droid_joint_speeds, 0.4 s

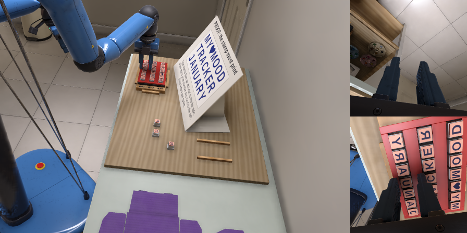R joints -11 13 91 -1 -103 149, 505 -133 75, 1 -1 -100, 67 -75 1, 28. L joints -21 -29 133 -2 -89 7, 297 141 96, 25 -7 -97, 23 97 -1, 28. Torso joints 741. Base. Camera -299 -960 839, 59 46 -67, 69 -71 12

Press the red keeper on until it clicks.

[0.13, 0.10, -0.12, 0.01, 0.02, -0.13, 0.70, 0.01, -0.02, 0.01, 0.00, 0.01, -0.01, 0.70, 0.000, 0.000, 0.000, 0.000]
